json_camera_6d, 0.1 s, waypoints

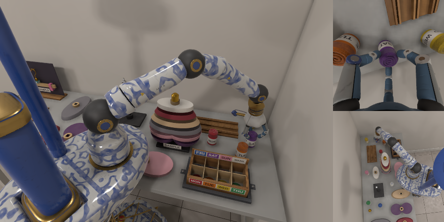R 418 112 951, 20 72 66, 85 -47 25, 43, tips 0 -28 147, 26 15 146, -26 15 146. Base. Camera 740, -2 -80 -60
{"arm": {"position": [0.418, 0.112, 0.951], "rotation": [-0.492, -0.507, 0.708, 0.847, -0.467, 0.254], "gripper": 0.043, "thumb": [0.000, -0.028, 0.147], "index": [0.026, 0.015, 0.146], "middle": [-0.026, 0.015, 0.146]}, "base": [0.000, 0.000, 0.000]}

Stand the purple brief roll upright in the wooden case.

{"arm": {"position": [0.418, 0.101, 0.942], "rotation": [-0.492, -0.507, 0.708, 0.847, -0.467, 0.254], "gripper": 0.027, "thumb": [0.000, -0.012, 0.140], "index": [0.007, 0.004, 0.138], "middle": [-0.006, 0.004, 0.138]}, "base": [0.000, 0.000, 0.000]}
